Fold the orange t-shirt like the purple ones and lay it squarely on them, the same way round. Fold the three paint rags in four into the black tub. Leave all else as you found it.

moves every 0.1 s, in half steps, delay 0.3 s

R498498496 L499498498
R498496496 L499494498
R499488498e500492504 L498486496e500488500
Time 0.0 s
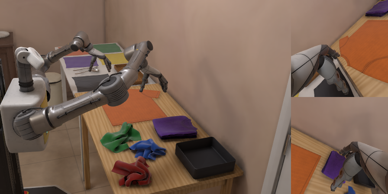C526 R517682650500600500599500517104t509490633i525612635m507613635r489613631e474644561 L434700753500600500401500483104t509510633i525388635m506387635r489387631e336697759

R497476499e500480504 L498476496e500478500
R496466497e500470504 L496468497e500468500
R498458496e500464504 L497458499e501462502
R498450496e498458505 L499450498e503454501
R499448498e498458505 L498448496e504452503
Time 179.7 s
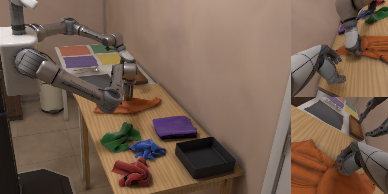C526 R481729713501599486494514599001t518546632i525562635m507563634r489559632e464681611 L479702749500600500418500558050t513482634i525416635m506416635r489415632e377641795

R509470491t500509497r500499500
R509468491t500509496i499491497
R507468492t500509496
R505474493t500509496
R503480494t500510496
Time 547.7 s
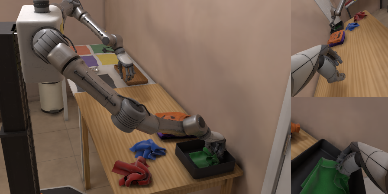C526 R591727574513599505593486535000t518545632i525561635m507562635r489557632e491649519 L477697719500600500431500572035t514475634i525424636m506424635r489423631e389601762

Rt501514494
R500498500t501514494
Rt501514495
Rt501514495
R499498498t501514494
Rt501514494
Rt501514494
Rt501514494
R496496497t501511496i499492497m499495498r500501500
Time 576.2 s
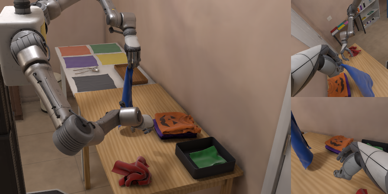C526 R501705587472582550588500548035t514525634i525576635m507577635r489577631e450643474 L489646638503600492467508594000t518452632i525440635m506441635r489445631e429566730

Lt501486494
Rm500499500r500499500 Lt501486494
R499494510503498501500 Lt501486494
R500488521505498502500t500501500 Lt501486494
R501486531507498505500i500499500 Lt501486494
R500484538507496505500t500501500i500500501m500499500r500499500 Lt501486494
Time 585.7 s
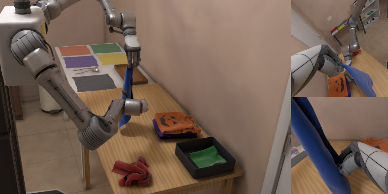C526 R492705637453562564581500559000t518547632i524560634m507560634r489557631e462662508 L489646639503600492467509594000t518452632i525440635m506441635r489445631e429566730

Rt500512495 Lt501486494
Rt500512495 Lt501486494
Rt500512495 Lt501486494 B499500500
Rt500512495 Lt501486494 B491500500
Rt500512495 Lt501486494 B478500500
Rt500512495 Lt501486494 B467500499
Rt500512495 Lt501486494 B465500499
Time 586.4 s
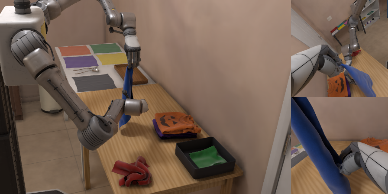C526 R492705637453562564581500559000t518547632i524560634m507560634r489557631e462662508 L489646639503600492467509594000t518452632i525440635m506441635r489445631e429566730

Rt500512495 Lt501486494 B473500499
Rt500512495 Lt501486494
Rt500512495 Lt501486494
Rt500512495 Lt501486494
Rt500512495 Lt501486494
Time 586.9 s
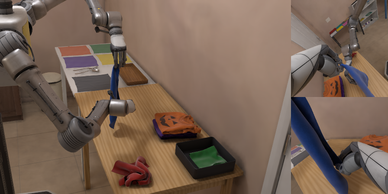C526 R475704632454562564581499559000t518547632i524560634m507560634r489557631e447662504 L471644634504600492468509594000t518452632i525440635m506441635r489445631e414566727

Rt500512495 Lt501486494
Rt500512495 Lt501486494
Rt500512495 Lt501486494
Rt500512495 Lt501486494
Rt500512495 Lt501486494
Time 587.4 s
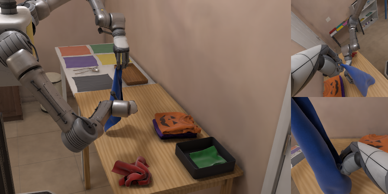C526 R478705633454562564581500559000t518547632i524560634m507560634r489557631e447662504 L475646635503600492468509594000t518452632i525440635m506441635r489445631e415566726

Rt500512495 Lt501486494
Rt500512495 Lt501486494
Rt500512495 Lt501486494
Rt500512495 Lt501486494
Rt500512495 Lt501486494
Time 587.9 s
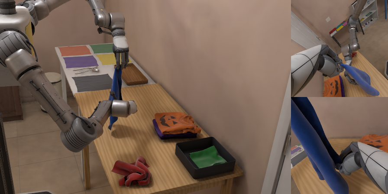C526 R478705633454562564581500559000t518547632i524560634m507560634r489557631e447662504 L475646635503600492468508594000t518452632i525440635m506441635r489445631e415566726

R504496500497496499500t500512495 L496502497t501486494
R509492500495492496500t500512495 L493502495t501486494
R512488500494490494500t500512495 L490502494500502500500t501486494
R513488500492488493500t500512495 L487502493t501486494
R518486499491486491500t500512495 L486504492500502500500t501486494
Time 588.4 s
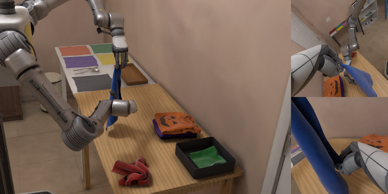C526 R478705633453563562580500560000t518547632i524560634m507560634r489557631e448661505 L474646634503600492467509594000t518452632i525440635m506441635r489445631e414566726

R518484499491484491500t500512495 L485506490t501486494
R521482500490482490500t500512495 L485506490500502500500t501486494
R521480500490482490500t500512495 L485506490t501486494
R521478500489480488500t500512495 L484506488500502500500t501486494
R522478499489480488500t500512495 L483506486t501486494
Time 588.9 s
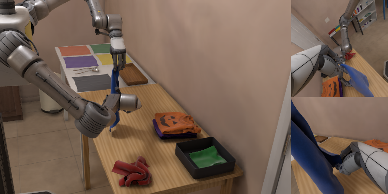C526 R483702633450570551572500570000t518547632i524560634m507560634r489557631e460648507 L471648632503600492469508595000t518452632i525440635m506441635r489445631e415567726

R522478499489480488500t500512495 L484508488501502502500t501486494
R521478497489480488500t500512495 L483508489t501486494
R520476498491480487500t500512495 L483508486502502499500t501486494
R518476499492482489500t500512495 L483508486502504499500t501486494
R516476500492482489500t500512495 L484508488t501486494
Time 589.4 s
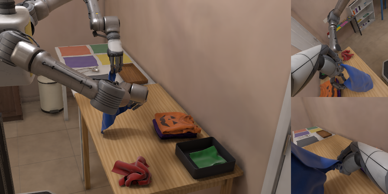C526 R489697632451580535558500582000t518547632i524560634m507560634r489557631e473628514 L468650630502600493471508595000t518452632i525440635m506441635r489445631e416567725

R516476500493482488500t500512495 L486508487t501486494
R513478500496484489500t500511495 L486510487t501486494
R513476500498484488500t500511495 L486510487500502500500t501486494
R514474497497482486500t500512496 L485510485t501486494e511502492
R514472497496480484500t500512496 L485512485503502501500t501486494e515506490
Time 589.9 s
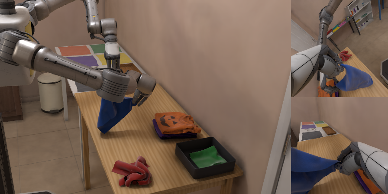C526 R495692631455587521543500590000t518547631i524560634m507560634r489557631e477619520 L465652627502600493472507596000t518452632i525440635m506441635r489445631e418569725

R514468497496478484500t500512495 L485514485t501486494e514516492
R514468497498478483500t501512495i499490497m499497499r500499500 L486514483t501486494e514518492
R515468499498478483500t501512495 L486514483502500499500t501486494e514518492
R514466497498476483500t501512495 L484514484503502501500t501486494e517520489
R513466495498476483500t501513495m500496499 L484516484t501486494e514520492
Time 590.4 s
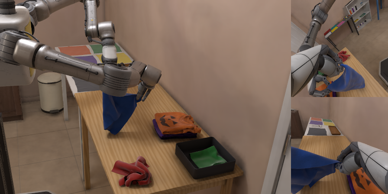C526 R500685630465593511525498597000t518548632i524560635m507560634r489557631e479615522 L461656623501600495474505596000t518452632i525440635m506441635r489445631e420572724

R516466496497478481500t501513495i498490496 L486516483t501486494
R514466497498478483500t501513495 L486514483502500499500t501486494
R510468497499478482500t501513495r500499500 L487512484503502501500t501486494
R509470495500480484500t501513495e505482513 L488514486503502501500t501486494
R511472494499482485500t501513495 L488514486t501486494
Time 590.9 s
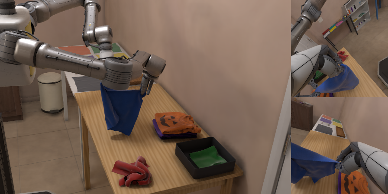C526 R505677629480598503503497600000t518547632i525560635m506559634r489556631e480610525 L458660619501600496474504597000t518452632i525440635m506441635r489445631e424578722

R510474497500482487500t501513495i498489496 L489512488502500499500t501486494
R508476498500484487500t501513494 L490510490503500501500t501486494
R505478497499486489500t501513495 L492508489t501486494
R504482495498488492500t501513495 L493508490t501486494
R504486498499492494500t501513495 L492506493502500499500t501486494
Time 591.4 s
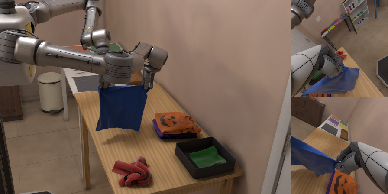C526 R509670629493600501485498599000t518548632i525560635m506560634r489555631e481605526 L456664616500600499475501597000t518452632i525440635m506441635r489445631e427583720

R502488499500494496500t501514494m500495498r500499500 L493504495t501486494
R502492499t501514494 Lt501486494
Rt501513494 Lt501486494
Rt501513494 Lt501486494
Rt501513494 Lt501486494
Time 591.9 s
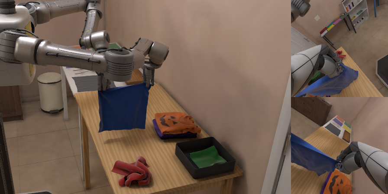C526 R511666628500600500476500597000t518548632i525560635m506560634r489555631e481602527 L455666614500600500475500597000t518452632i525440635m506441635r489445631e428586719

Rt501514494 Lt501486494
Rt501514494 Lt501486494
Rt501514494 Lt501486494
Rt501514494 Lt501486494
Rt501514494 Lt501486494
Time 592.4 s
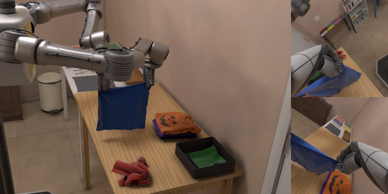C526 R511666628500600500475500597000t518548632i525560635m506559634r489555631e481602527 L455666614501600500475500597000t518452632i525440635m506441635r489445631e428586719

Rt501514494 Lt501486494
Rt501514494 Lt501486494
Rt501514494 Lt501486494
Rt501514494 Lt501486494
Rt501514494 Lt501486494
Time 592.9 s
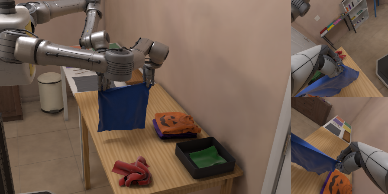C526 R511666628500600500475500597000t518548632i525560635m506559634r489555631e481602527 L455666614501600500475500597000t518452632i525440635m506441635r489445631e428586719

Rt501514494 Lt501486494
Rt501514494 Lt501486494
Rt501514494 Lt501486494
Rt501514494 Lt501486494
Rt501514494 Lt501486494
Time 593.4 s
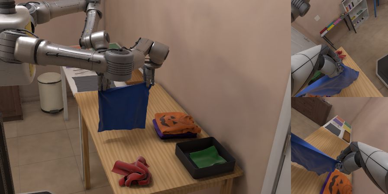C526 R511666628500600500475500597000t518548632i525560635m506559634r489555631e481602527 L455666614501600500475500597000t518452632i525440635m506441635r489445631e428586719

Rt501514494 Lt501486494
Rt501514494 Lt501486494
Rt501514494 Lt501486494
Rt501514494 Lt501486494
Rt501514494 Lt501486494
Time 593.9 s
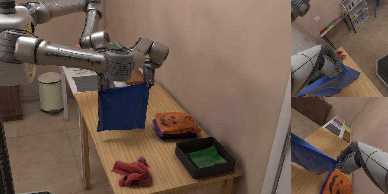C526 R511666628500600500475500597000t518548632i525560635m506559634r489555631e481602527 L455666614501600500475500597000t518452632i525440635m506441635r489445631e428586719

Rt501514494 Lt501486494
Rt501514494 Lt501486494
Rt501514494 Lt501486494
Rt501514494 Lt501486494
Rt501514494 Lt501486494
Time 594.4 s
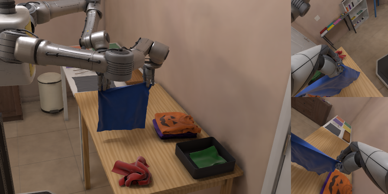C526 R511666628500600500475500597000t518548632i525560635m506559634r489555631e481602527 L455666614501600500475500597000t518452632i525440635m506441635r489445631e428586719

Rt501514494 Lt501486494
Rt501514494 Lt501486494
Rt501514494 Lt501486494
Rt501514494 Lt501486494
Rt501514494 Lt501486494
Rt501514494 Lt501486494
Rt501514494 Lt501486494
Rt501514494 Lt501486494
Rt501514494 Lt501486494
Rt501514494 Lt501486494
Rt501514494 Lt501486494
Rt501514494 Lt501486494
Rt501514494 Lt501486494
Rt501514494 Lt501486494
Rt501514494 Lt501486494
Rt501514494 Lt501486494
Rt501514494 Lt501486494
Rt501514494 Lt501486494
Rt501514494 Lt501486494
Rt501514494 Lt501486494
Rt501514494 Lt501486494
Rt501514494 Lt501486494
Rt501514494 Lt501486494
Rt501514494 Lt501486494
Rt501514494 Lt501486494
Rt501514494 Lt501486494
Rt501514494 Lt501486494
Rt501514494 Lt501486494
Rt501514494 Lt501486494
Rt501514494 Lt501486494
Rt501514494 Lt501486494
Rt501514494 Lt501486494
Rt501514494 Lt501486494
Rt501514494 Lt501486494
Rt501514494 Lt501486494
Rt501514494 Lt501486494
Rt501514494 Lt501486494
Rt501514494 Lt501486494
Rt501514494 Lt501486494
Rt501514494 Lt501486494
Rt501514494 Lt501486494
Rt501514494 Lt501486494 B500506500
Rt501514494 Lt501486494 B501520500
Rt501514494 Lt501486494 B503534499
Rt501514494 Lt501486494 B503540499
Rt501514494 Lt501486494 B503537500
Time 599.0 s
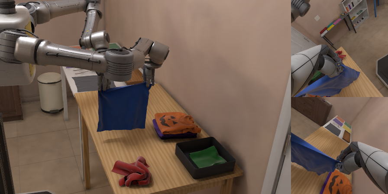C526 R511666628500600500475500597000t518548632i525560635m506559634r489555631e481602528 L455666614500600500475500597000t518452632i525440635m506441635r489445631e428586720

Rt501514494 Lt501486494 B502526501
Rt501514494 Lt501486494
Rt501514494 Lt501486494
Rt501514494 Lt501486494
Rt501514494 Lt501486494
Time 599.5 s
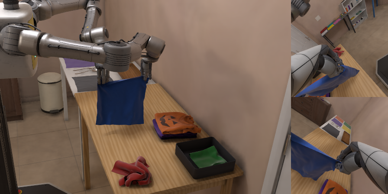C526 R507666649500600499475501597000t518548632i525560635m506559634r489555631e478602545 L452666635501600499475501597000t518452632i525440635m506441635r489445631e425586737

Rt501514494 Lt501486494
Rt501514494 Lt501486494
Rt501514494 Lt501486494
Rt501514494 Lt501486494
Rt501514494 Lt501486494
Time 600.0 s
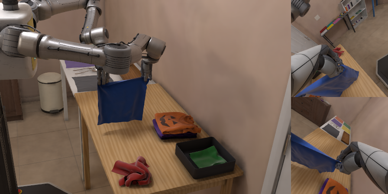C526 R508666645500600500476500597000t518548632i525560635m506559634r489555631e478602545 L452666632501600500476500597000t518452632i525440635m506441635r489445631e425586737

Rt501514494 Lt501486494
R497498499500500500500t501514494 L497498499500500500500t501486494
Rt501514494 Lt501486494
Rt501514494 Lt501486494
Rt501514494 Lt501486494
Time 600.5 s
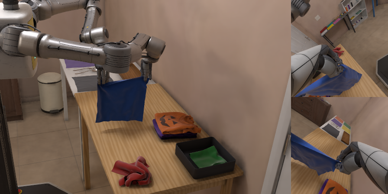C526 R508666646500600500475500597000t518548632i525560635m506559634r489555631e478602545 L452666632501600500476500597000t518452632i525440635m506441635r489445631e425586737

Rt501514494 Lt501486494
Rt501514494 Lt501486494
Rt501514494 Lt501486494
R497498504t501514494 L495502503t501486494
R495498512t501514494 L492502511501500497500t501486494
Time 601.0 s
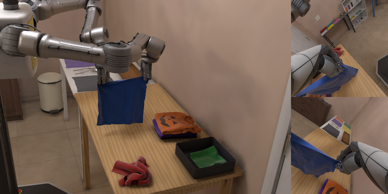C526 R507666646500600500475500597000t518548632i525560635m506559634r489555631e478602545 L452666633501600500476500597000t518452632i525440635m506441635r489445631e425586737

R493498517t501514494 L489504517502500495500t501486494
R491498521t501514494 L486506521501500493500t501486494
R490500524t501514494 L486508524502500492500t501486494
R489500526t501514494 L487510526501500490500t501486494
R491500525t501514494 L487512526501500490500t501486494
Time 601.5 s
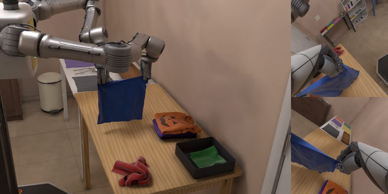C526 R507666649500600500475500597000t518548632i525560635m506559634r489555631e478602547 L452666635503600501476500597000t518452632i525440635m506441635r489445631e423587739

R491502525t501514494 L487512526503500489500t501486494
R490502524t501514494 L486512524505500488500t501486494
R492502523t501514494 L486514521505500488500t501486494
R491502521t501514494 L488514520503500489500t501486494
R492502515t501514494 L489514517503500489500t501486494
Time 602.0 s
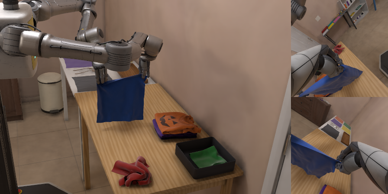C526 R505667656500600499475500597000t518548632i525560635m506559634r489555631e479603553 L450669642512599502476501597000t518452632i525440635m506441635r489445631e417593746

R495502512t501514494 L489514513503500489500t501486494
R495502507502500499500t501514494 L490512507503500489500t501486494
R496502502t501514494 L494512501503500489500t501486494
R499504494t501514494 L494512494503500489500t501486494
R501508486t501514494e499500494 L498512488504500491500t501486494
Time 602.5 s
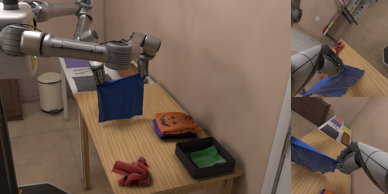C526 R503668661500600499475500597000t518548632i525560635m506559634r489555631e479604557 L448673647523597505476500597000t518452632i525440635m506441635r489445631e410600751

R503512480t501514494 L499512482506500490500t501486494
R505512477503500501500t501514494 L500512475506500490500t501486494
R505514472t501514494 L501512472503500489500t501486494
R504516470503502501500t501514494 L502514470503500489500t501486495
R504516470503500501500t501514494 L502514467504498491500t501486495
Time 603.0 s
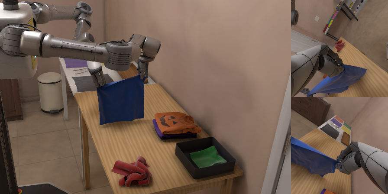C526 R503670660500600500475500597000t518548632i525560635m506559634r489555631e479605556 L448676646532594509475499597000t518452632i525440635m506441635r489445631e410609749

R505516468503500501500t501514494 L502514467504498491500t501486494
R505518468t501514494 L502514470504500491500t501486494m500505498r500501500e525526466
R505518472503500501500t501514494 L503514471506500490500t501486494
R504518475t501514494 L501514472504500491500t501486494
R504516473t501514494 L501516472504498491500t501486494
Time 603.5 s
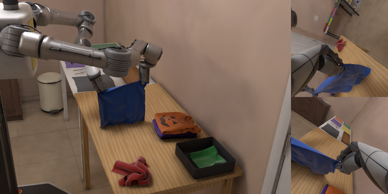C526 R505675652499600503476497597000t518548632i525560635m506559634r489555631e478609549 L450680638540591513474498597000t518452633i525440636m506441635r489445631e416619742

R504518473503500501500t501514494 L502516474504498491500t501486494
R504518473t501514494 L501516472504500491500t501486494
R505518472t501514494 L503518471504500491500t501486494
R505520472503500501500t501514494 L503518471504498491500t501486494
R504520475t501514494 L504518473505498493500t501486494
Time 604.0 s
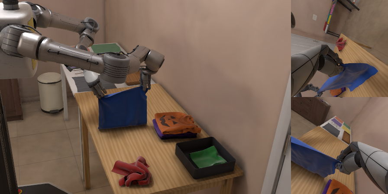C526 R507681645499600505476495597000t518548632i525560635m506559634r489555631e476613543 L451684631547586517473496596000t518452632i525439636m506441635r489446631e421628733

R504520473t501514494 L502518474505500493500t501486494
R504520473503500501500t501514494e494512489 L502518474502500492500t501486494
R504520473t501514494 L503516471502498492500t501486494
R504518473t501514494 L503516471503498494500t501486494
R505518472502500499500t501514494 L504518473503498494500t501486494e513516466
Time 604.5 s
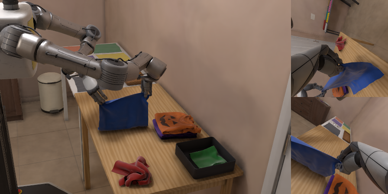C526 R509686638498600507476493597000t518548632i525560635m506559634r489555631e474617538 L453689624554582521472494596000t518452632i525439636m506441635r489446631e425636724

R505520472503500501500t501514494 L504518473503500494500t501486494
R504520470503500501500t501514494 L504518470503500494500t501486494
R504520470503500501500t501514494 L503518469503498494500t501486494
R505522468t501514494 L502520467503498494500t501486494
R505520468503500501500t501514494 L504520466503498494500t501486494
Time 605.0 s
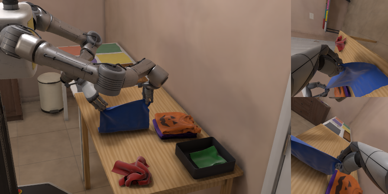C526 R511692630498600509476490597000t518548632i525560635m506559634r489555631e472620534 L455694617558578524470493595000t518452632i525439636m506441635r489446631e427642714

R505522468503500501500t501514494 L505520468503498494500t501486494
R504520470t501514494 L504518470503498494500t501486494
R504518473503500501500t501514494e495510496 L504516473503498494500t501486494
R504514477t501514494 L501514477t501486494
R502512483t501514494 L501510481501500497500t501486494
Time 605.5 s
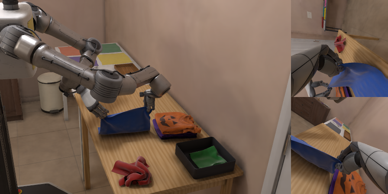C526 R513699622497599512476488596000t518547632i525560635m506559634r489555631e469625529 L457700607562573528468491594000t518452632i525439636m506441635r489446631e429649703

R502508487t501514494 L500508488501500497500t501486494e505500484
R500504491500500500500t501514494 L499504494501500497500t501486494
Rt501514494 L498500496t501486494
Rt501514494 Lt501486494
Rt501514494 Lt501486494
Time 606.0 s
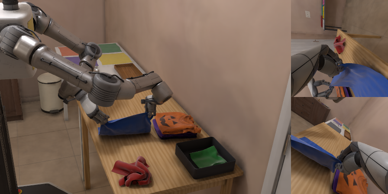C526 R515703616497599513476486596000t518547632i525560635m506559634r489555631e468627527 L458704602564570531466490594000t518452632i525439636m506441635r489446631e429652695

Rt501514494 Lt501486494
Rt501514494 Lt501486494
Rt501514494 Lt501486494
R497498504t501514494 L497498504t501486494
R498498505t501514494 Lt501486494
Rt501514494 Lt501486494
Rt501514494 Lt501486494
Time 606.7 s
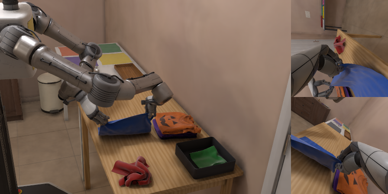C526 R515703615496599514476486596000t518547632i525560635m506559634r489555631e468627526 L459704601565570530467490594000t518452632i525439636m506441635r489446631e429652694

Rt501514494 L498500501t501486494
R496498502t501514494 Lt501486494
R495498507497500499500t501514494 L497500506499502498500t501486494
R493500513494500497500t501514494 L495500512496504497500t501486494
R493500517491500496500t501514494 L493502517495506496500t501486494
R492502523489500497500t501514494 L493504520494506494500t501486494
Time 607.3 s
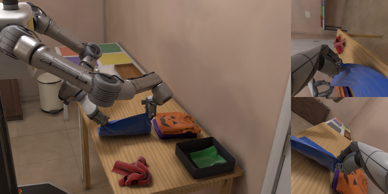C526 R515703616496599514476486596000t518547632i525560635m506559634r489555631e468627527 L459704601565570531467490594000t518452632i525439636m506441635r489446631e429652695

R491502525486500496500t501514494 L492506523493506495500t501486494
R492504527486500496500t501514494 L492506523493508495500t501486494
R492504527486500496500t501514494 L493508524494508494500t501486494
R492504527489500497500t501514494 L491508525494508494500t501486494
R492504527489500497500t501514494 L491508525495506496500t501486494e487494534
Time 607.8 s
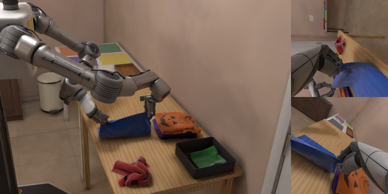C526 R514704620499600505476495597000t518548632i525560635m506559634r489555631e470625531 L458705605569569524471496596000t518452632i525439636m506441635r489446631e426652702

R491506525492500498500t501514494 L493508524495506496500t501486494e489492531
R491508525492500498500t501514494 L493508524495506496500t501486494
R492508527494500497500t501514494e508498536 L493510524495506496500t501486494
R490508528495500498500t501514494 L492510527495506496500t501486494
R490510528495500498500t501514494 L490512528497506495500t501486494
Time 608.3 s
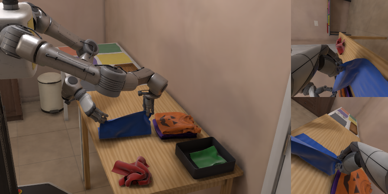C526 R512706627501600494476506597000t518548632i525560635m506559634r489555631e473623539 L456708611573566516477502597000t518452632i525439636m506441635r489446631e422652711

R490510528492500498500t501514494 L491512525498504496500t501486494
R490510528492500498500t501514494 L491512525496504497500t501486494
R489510526494500497500t501514494 L493514524495506496500t501486494
R489512526494500497500t501514494 L493516524495506496500t501486494e481494528
R493514524492500498500t501514494 L493516524496506497500t501486494
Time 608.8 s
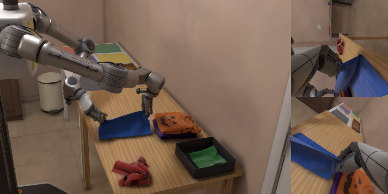C526 R510710634503599488476513596000t518548632i525560635m506559634r489555631e474623548 L454711618576564510483506598000t518452632i525439636m506441635r489446631e416652720

R491516525492500498500t501514494 L492518523496506497500t501486494
R490518524491500496500t501514494 L493520524495506496500t501486494
R492520523489500497500t501514494 L494520522495508496500t501486494
R492522523489500497500t501514494 L494522522496508497500t501486494
R492522523489500497500t501514494 L493524520496506497500t501486494
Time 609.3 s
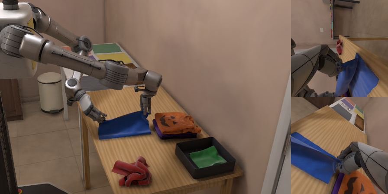C526 R509714641505598481476520595000t518548632i525560635m506559634r489555631e474625558 L453715624579562503488510599000t518452632i525439636m506441635r489446631e410652727

R493522520491500496500t501514494 L494522519495506496500t501486494
R493520517491500496500t501514494 L495522516495506496500t501486494
R492522515491500496500t501514494 L497520515496506497500t501486494e493498508
R492522515492500498500t501514494 L494522515496506497500t501486494e497496506
R493522513492500498500t501514494 L494522515496506497500t501486494
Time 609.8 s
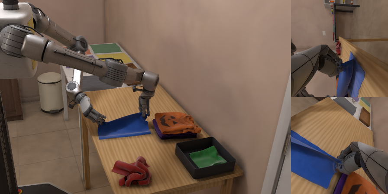C526 R507720647507595471477530593000t518548632i525560635m506559634r489555631e473628570 L451721630581559496495514599000t518452632i525439636m506442635r489446631e403653732

R495522512492500498500t501514494 L496522514496506497500t501486494
R494522510492500498500t501514494 L497520511498506496500t501486494
R494518510494500497500t501514494 L496518509498504496500t501486494
R495514507496500497500t501514494 L496512505499504498500t501486494
R496508502496500497500t501514494 L496508502t501486494
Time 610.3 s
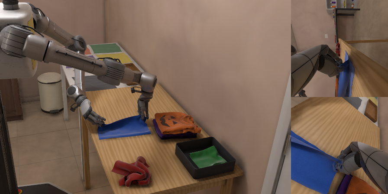C526 R506727651509592463478538590000t518548632i525560635m506559634r489555631e469631581 L450728634582556489501518598000t518452632i525439636m506442635r489446631e401653734

R497502499t501514494 L497502499500502500500t501486494
Rt501514494 Lt501486494
Rt501514494 L499498498t501486494
Rt501514494 Lt501486494
Rt501514494 Lt501486494
